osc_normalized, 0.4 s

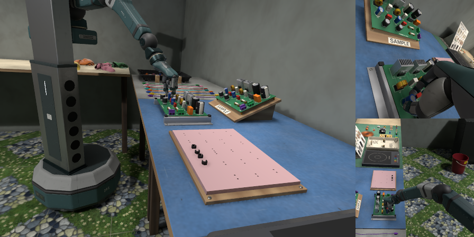R -43 -750 854, 2 -5 -100, -20 -98 4, 4, tips 15 33 124, 16 60 126, 7 44 66. Base. Camera -781 -1202 1044, 83 45 -33, 50 -86 8

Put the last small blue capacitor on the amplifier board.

[0.000, -0.001, -0.016, 0.000, 0.000, 0.000, 1.00, -0.001, -0.026, 0.009, -0.002, 0.025, 0.006, 0.000, 0.000, 0.000, 0.000, 0.000, 0.000]
